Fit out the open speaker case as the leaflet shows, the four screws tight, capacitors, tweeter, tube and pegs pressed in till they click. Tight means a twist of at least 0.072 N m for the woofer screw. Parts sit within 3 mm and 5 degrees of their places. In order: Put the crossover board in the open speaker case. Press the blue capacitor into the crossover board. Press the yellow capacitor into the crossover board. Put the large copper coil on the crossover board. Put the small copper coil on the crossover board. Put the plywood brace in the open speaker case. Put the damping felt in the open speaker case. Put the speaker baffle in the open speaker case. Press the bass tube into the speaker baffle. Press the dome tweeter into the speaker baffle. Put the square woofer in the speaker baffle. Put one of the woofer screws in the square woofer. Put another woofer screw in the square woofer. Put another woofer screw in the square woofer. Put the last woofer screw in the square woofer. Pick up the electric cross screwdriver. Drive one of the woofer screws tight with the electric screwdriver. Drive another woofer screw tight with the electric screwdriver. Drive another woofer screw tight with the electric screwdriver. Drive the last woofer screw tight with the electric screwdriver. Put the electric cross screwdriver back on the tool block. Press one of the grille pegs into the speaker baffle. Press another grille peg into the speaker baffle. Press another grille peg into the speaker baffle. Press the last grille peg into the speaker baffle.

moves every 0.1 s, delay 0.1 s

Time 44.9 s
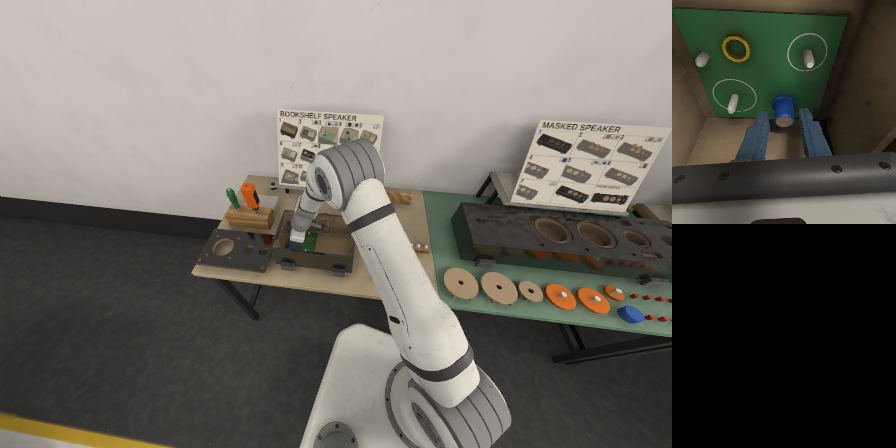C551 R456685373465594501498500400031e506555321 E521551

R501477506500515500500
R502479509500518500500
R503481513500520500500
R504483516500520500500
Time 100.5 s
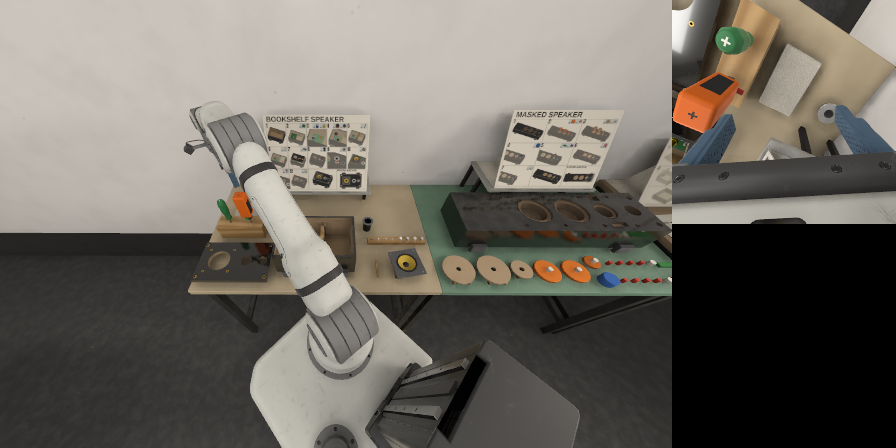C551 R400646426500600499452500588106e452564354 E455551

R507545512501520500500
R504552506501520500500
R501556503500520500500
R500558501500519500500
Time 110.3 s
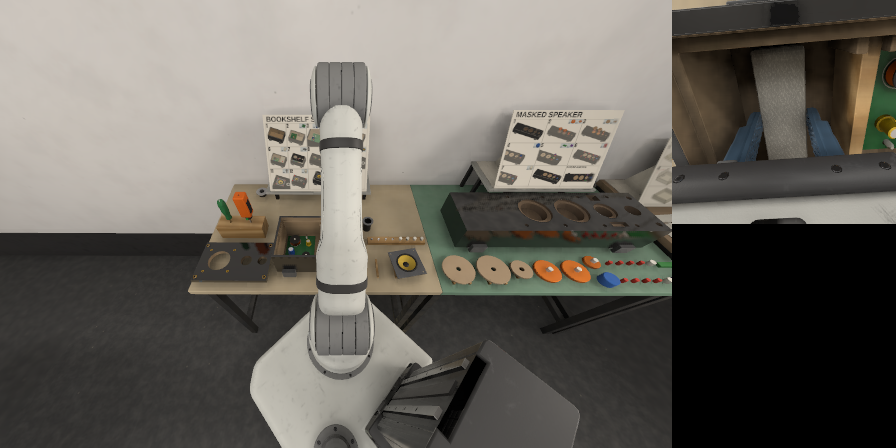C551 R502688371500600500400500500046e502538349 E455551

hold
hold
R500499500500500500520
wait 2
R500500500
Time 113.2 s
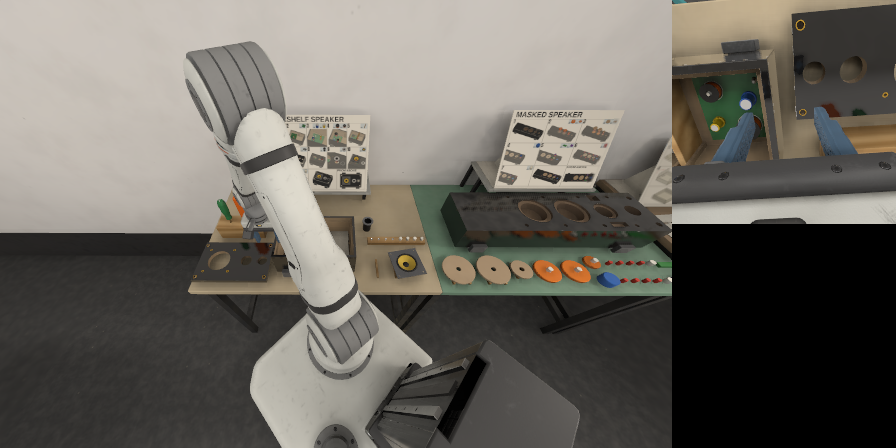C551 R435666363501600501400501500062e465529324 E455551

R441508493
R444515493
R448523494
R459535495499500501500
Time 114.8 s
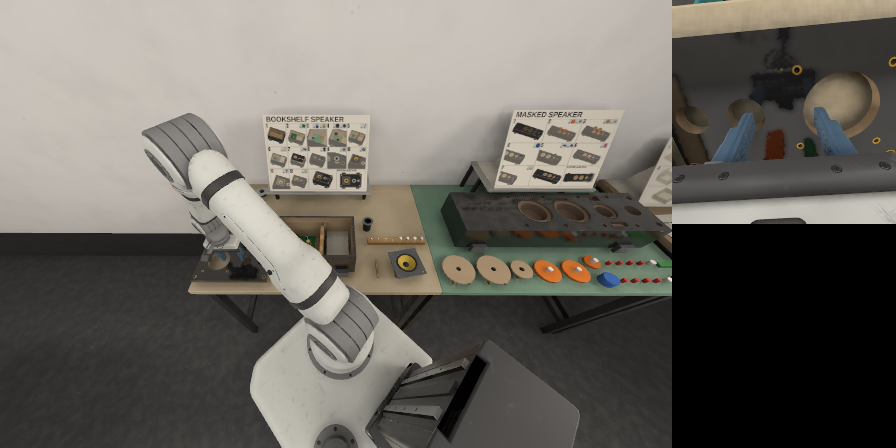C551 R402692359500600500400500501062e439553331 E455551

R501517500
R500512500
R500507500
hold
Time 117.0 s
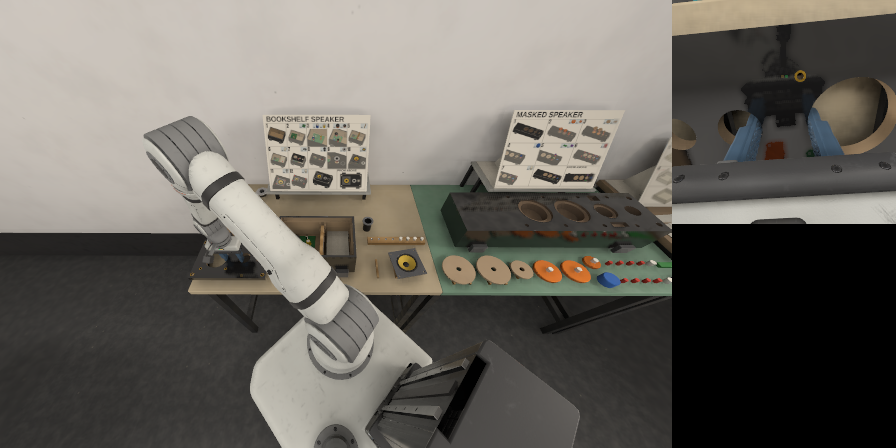C551 R402688359500600500400500501046e442548329 E455551

R507444501
R514447502
R521453504
R531469505
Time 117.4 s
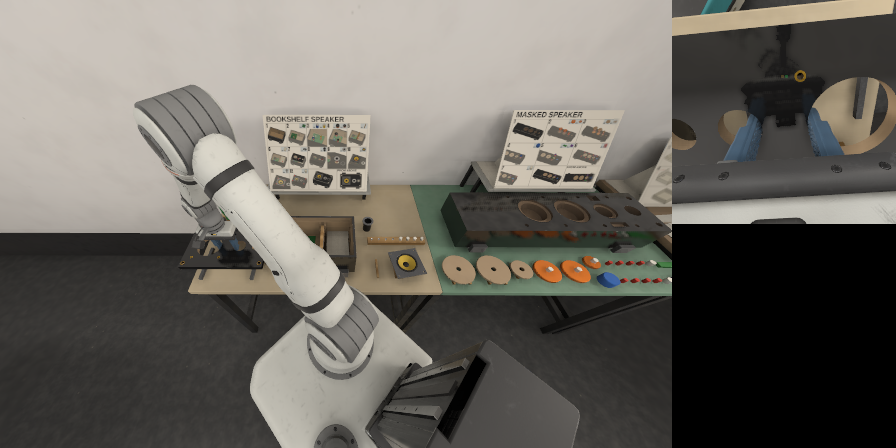C551 R406667360500600500400500501046e454535322 E455551

R539484506
R547495508
R552498509
R556498509
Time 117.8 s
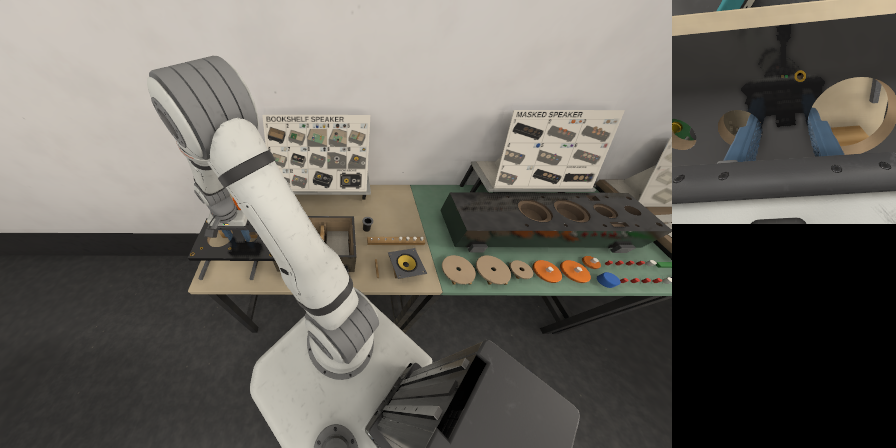C551 R422661363500600500400500501046e465529322 E455551

R556498509
R556498509
R556499509
R556499510
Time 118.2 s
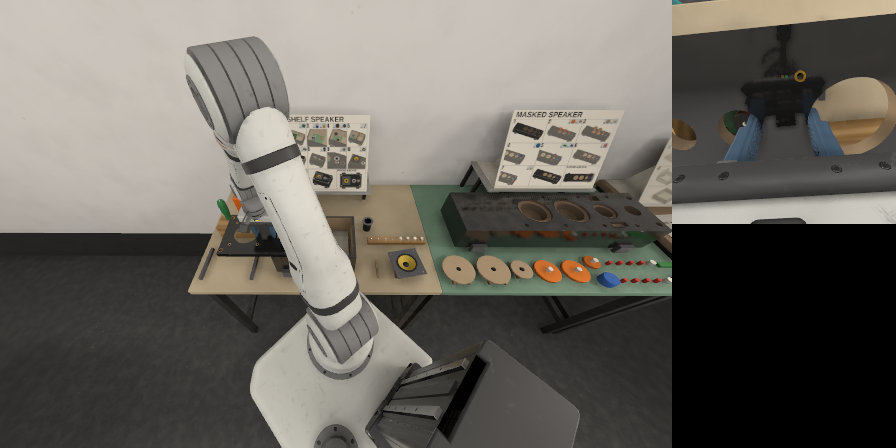C551 R444661366499600499400499501046e476525323 E455551

R556499510
R556498510
R555498509
R550502508500499499500
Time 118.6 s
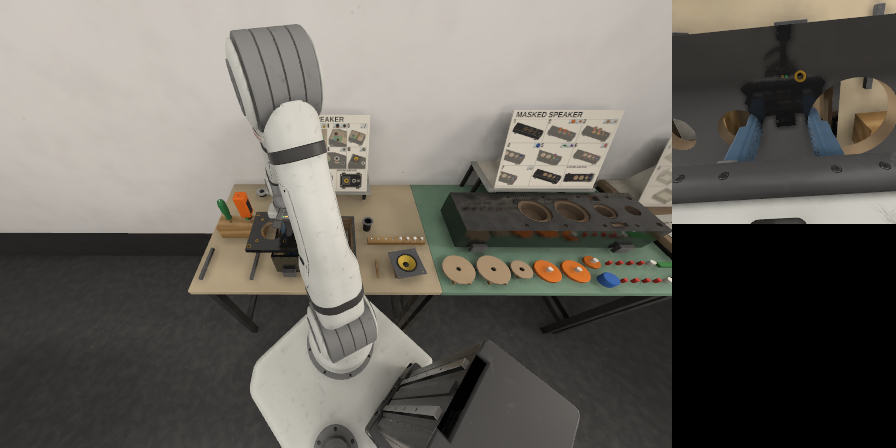C551 R466661370499600499400499501046e487523324 E455551

R542506507
R527512505
R513515503
R503511501
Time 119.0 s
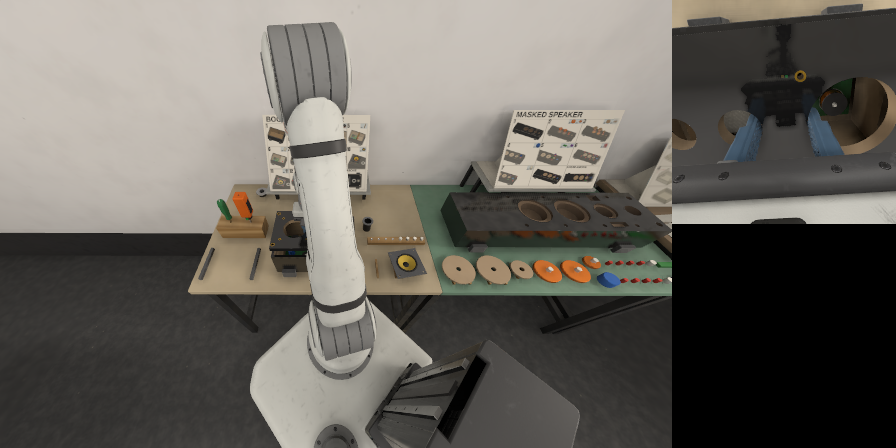C551 R481666373500600499400500500046e491525329 E455551

hold
hold
hold
hold
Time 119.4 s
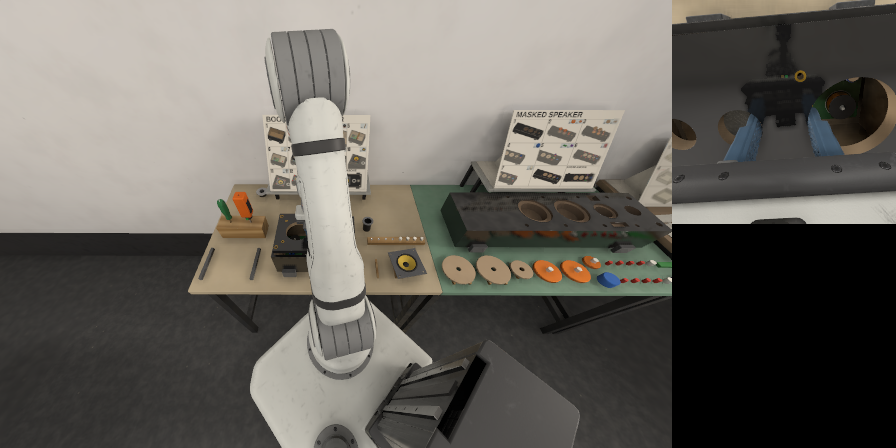C551 R481667373500600499400500500046e491526330 E455551

hold
R500500499498501502500
R499501498496501504500
R500503499
R500504499
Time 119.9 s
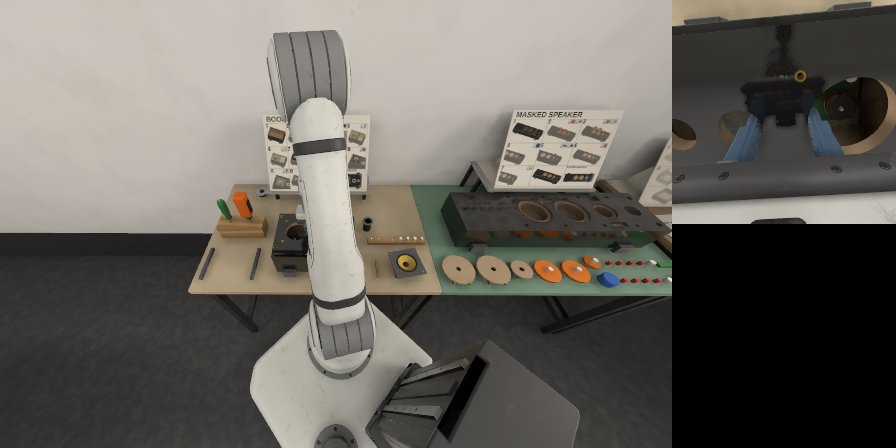C551 R481667372497600496400497501046e492526332 E455551

R501503500
R503501502
R503502502501500499500
R501505501503500498500
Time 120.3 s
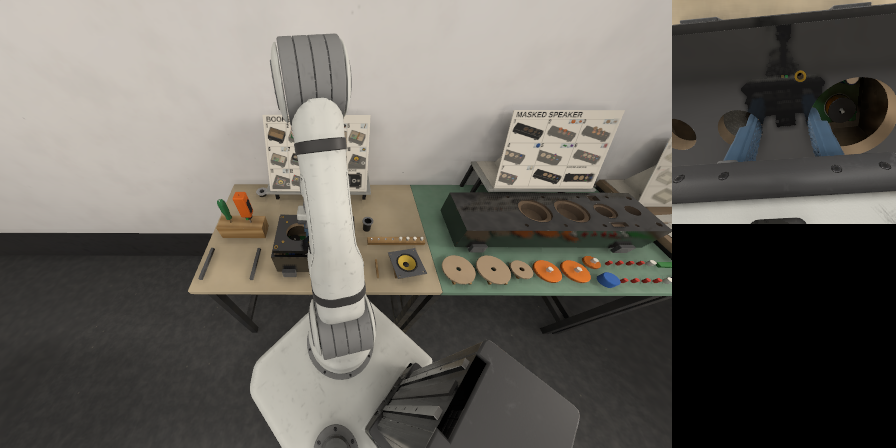C551 R482669373497600496400497501046e492527334 E455551

R500507500504500498500
R499506500
R499505499501500499500
R499505499
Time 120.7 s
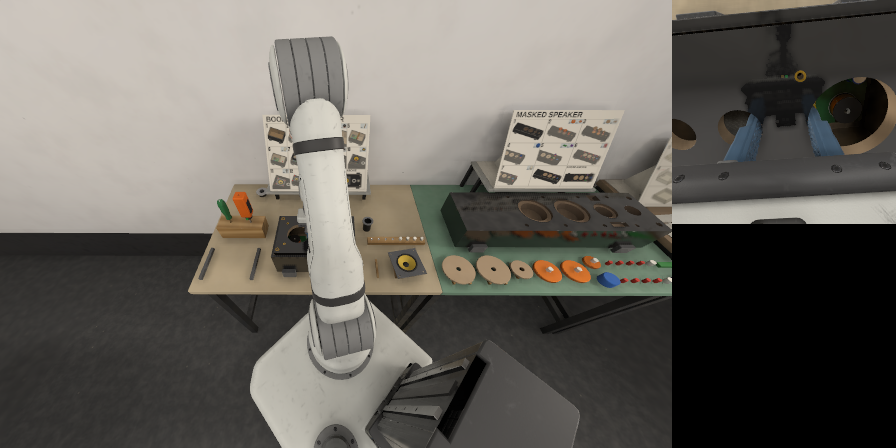C551 R481672373499600500400499501046e491529335 E455551

R500504499
R501502500
hold
R500500500
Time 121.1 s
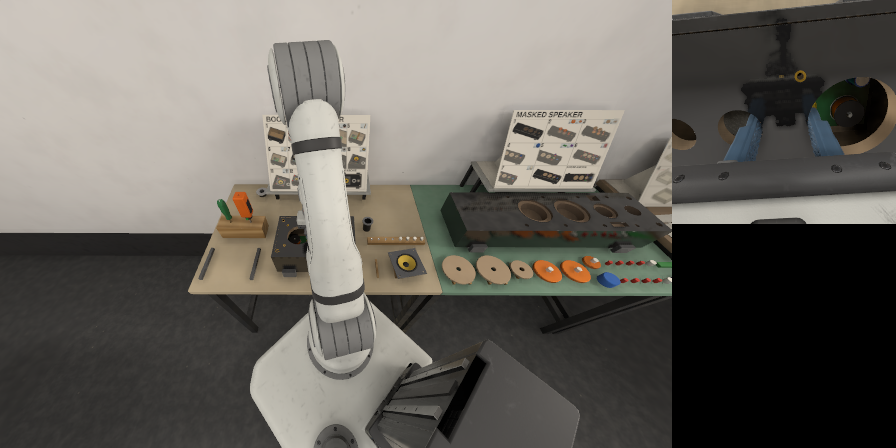C551 R482674373500600500400500501046e490529337 E455551

hold
hold
R500502500501500500511
hold
hold
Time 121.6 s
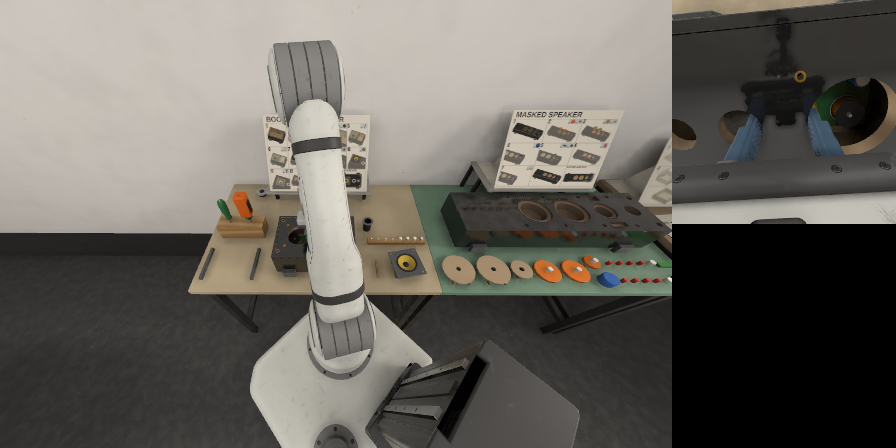C551 R481674373500600500400500501055e490530337 E455551

hold
hold
hold
R500490500
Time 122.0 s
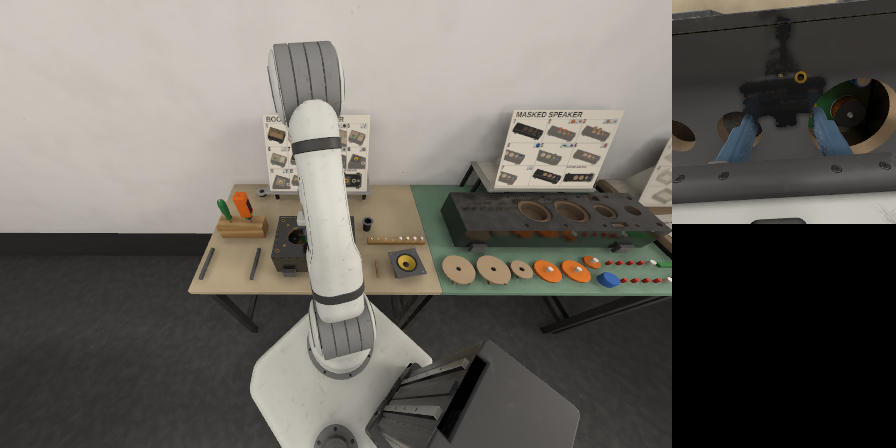C551 R482674373500600501400500501057e490530337 E455551

R500480500500500500507
R502471503
R506471508
R515478522
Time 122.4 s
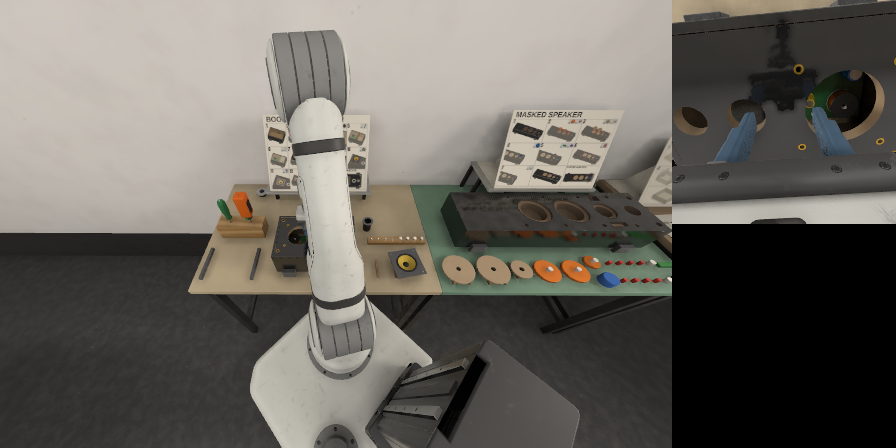C551 R482665374500600501400500501064e493525329 E455551

R523488534
R529499543499500500500
R532506544
R538510541
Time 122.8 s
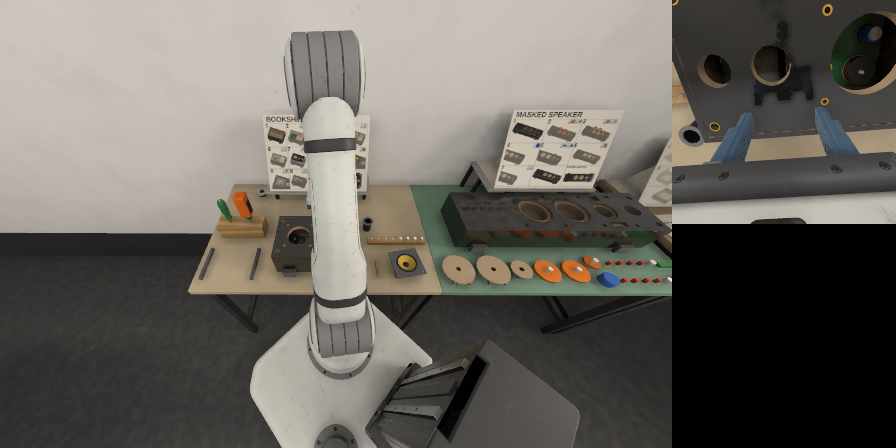C551 R495663391499600500400499501064e498528335 E455551

R543511536
R548511528
R551511521
R554511513
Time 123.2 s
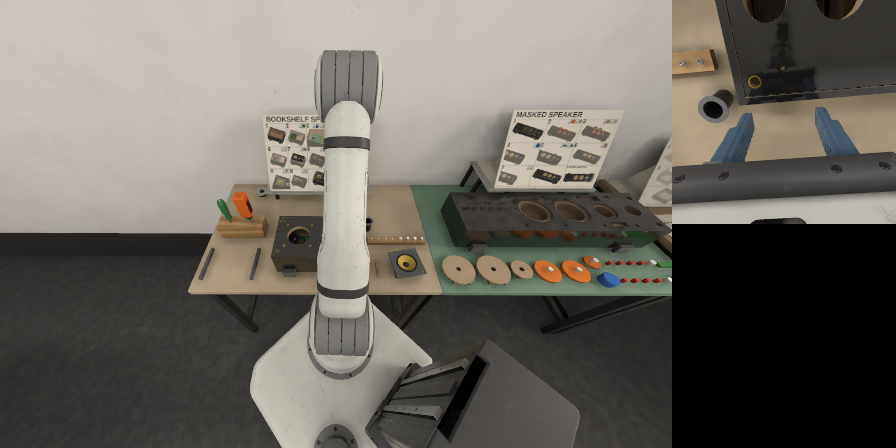C551 R511667401499600500400499501064e508535344 E455551

R555513508
R550519504
R543525503
R527527502
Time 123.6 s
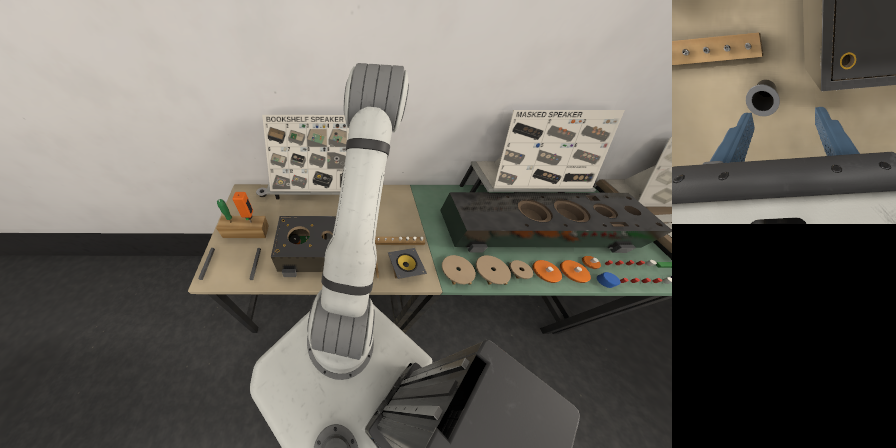C551 R531675404499600500400499501064e519541350 E455551

R513524501
R503514500
R500505500
R499500500500500499500
